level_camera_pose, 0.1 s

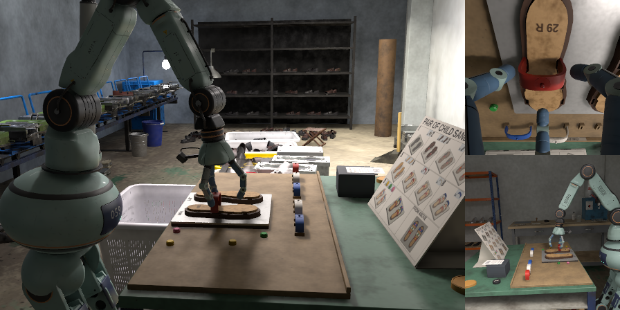R -32 362 1186, 13 99 -1, 58 -7 81, 75, tips 0 -45 146, 40 23 147, -40 23 147. Base. Camera 1299, 0 21 98, 100 1 0
R492590547513599499558493581075t500500500i500500500m500500500 B500500500

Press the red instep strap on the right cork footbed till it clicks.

R486584547508600499558496581075
